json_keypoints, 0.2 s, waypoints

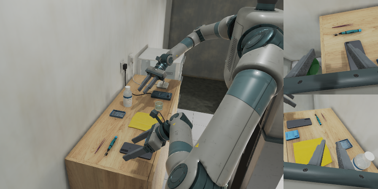R 539 -190 168, 41 71 -57, 87 -50 0, 34. L 476 243 106, 74 -3 -68, -4 -100 0, 100. Base. Camera 283 878 726, 21 -86 -47, -97 -25 3
{"right": {"points": [490.0, -275.1, 236.0, 516.2, -176.3, 167.6, 562.7, -203.1, 167.8]}, "left": {"points": [387.9, 246.4, 187.1, 473.8, 183.3, 105.8, 478.4, 302.8, 105.9]}, "base": [0.0, 0.0, 0.000]}

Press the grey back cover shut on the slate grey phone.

{"done": true}
